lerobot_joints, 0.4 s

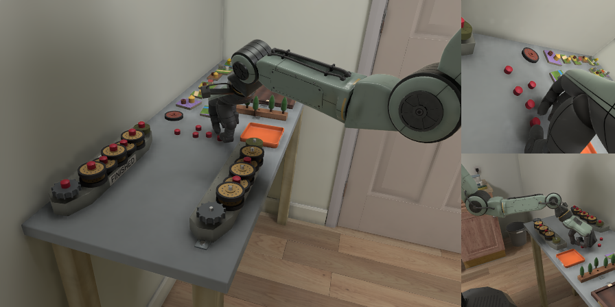R joints 7 19 74 -18 -60 30, 697 -117 746, 0 0 -100, 84 -54 0, 9, tips 22 36 128, 24 76 130, 8 52 90, -13 48 80. Torso joints 654. Base. Camera 185 562 1198, 50 -70 -51, -80 -59 3
{"j1.pos": 7.4, "j2.pos": 18.6, "j3.pos": 74.4, "j4.pos": -17.5, "j5.pos": -60.1, "j6.pos": 29.7, "grip.pos": 8, "thumb_x.pos": 22.3, "thumb_y.pos": 35.9, "thumb_z.pos": 128.3, "index_x.pos": 23.6, "index_y.pos": 76.3, "index_z.pos": 130.5, "middle_x.pos": 8.3, "middle_y.pos": 52.3, "middle_z.pos": 90.1, "ring_x.pos": -13.3, "ring_y.pos": 48.5, "ring_z.pos": 80.0, "t1.pos": 654.1, "forward.pos": 0.0, "left.pos": 0.0, "turn_left.pos": 0.0}

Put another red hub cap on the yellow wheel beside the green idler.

{"j1.pos": 7.4, "j2.pos": 18.7, "j3.pos": 72.2, "j4.pos": -17.9, "j5.pos": -58.0, "j6.pos": 30.5, "grip.pos": 2, "thumb_x.pos": 22.3, "thumb_y.pos": 38.6, "thumb_z.pos": 128.4, "index_x.pos": 24.6, "index_y.pos": 71.3, "index_z.pos": 130.5, "middle_x.pos": 8.3, "middle_y.pos": 52.3, "middle_z.pos": 90.2, "ring_x.pos": -13.3, "ring_y.pos": 47.7, "ring_z.pos": 80.1, "t1.pos": 654.1, "forward.pos": 0.0, "left.pos": 0.0, "turn_left.pos": 0.0}
